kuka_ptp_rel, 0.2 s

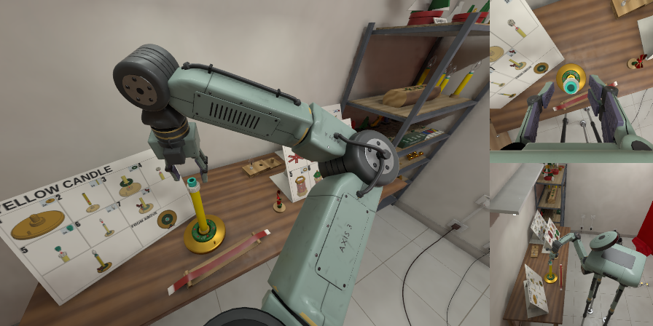R joints 43 111 -52 120 113 -106 -101, 573 143 1067, 28 4 -96, 13 -99 0, 60. Torso joints 597. Base. Camera 243 0 1342, 81 0 -59, 0 -100 0

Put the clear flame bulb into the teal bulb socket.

PTP_REL {A1 0.09, A2 0.46, A3 0.28, A4 -4.22, A5 0.31, A6 -1.79, A7 -1.04}
